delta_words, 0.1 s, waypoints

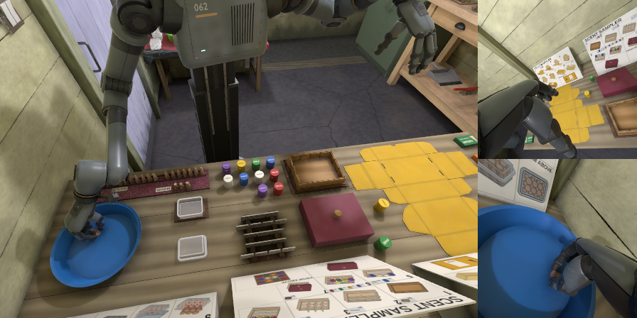R -463 711 270, 2 100 1, -60 2 -80, 4, tips 17 32 124, 25 61 125, 6 44 70, -13 40 63. L 442 325 616, 0 100 -1, -50 1 86, 96, tips 17 13 122, 29 -106 123, 6 -107 125, -18 -107 121. Base. Camera 1551, 0 78 62, 100 1 0

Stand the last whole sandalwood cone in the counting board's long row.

R near 1 tipaway 1 close 4t501504499i499497500m500500500r500500500 L left 1 cw 1 B500500500
